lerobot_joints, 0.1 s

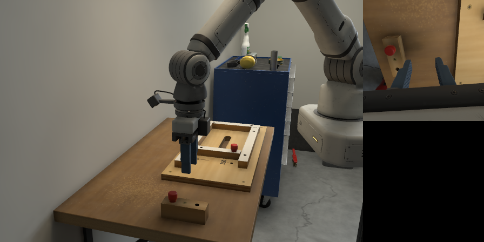R joints -37 43 90 0 47 52, 538 355 99, 0 -1 -100, -26 -97 1, 42. Torso joints 592. Base. Camera 520 1109 439, 5 -95 -30, -100 -5 0
{"j1.pos": -36.7, "j2.pos": 43.1, "j3.pos": 90.0, "j4.pos": -0.3, "j5.pos": 47.3, "j6.pos": 52.0, "grip.pos": 38, "t1.pos": 591.5, "forward.pos": 0.0, "left.pos": 0.0, "turn_left.pos": 0.0}

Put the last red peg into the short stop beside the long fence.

{"j1.pos": -38.3, "j2.pos": 48.2, "j3.pos": 79.7, "j4.pos": -0.2, "j5.pos": 52.1, "j6.pos": 53.5, "grip.pos": 38, "t1.pos": 591.5, "forward.pos": -0.1, "left.pos": 0.0, "turn_left.pos": 0.0}
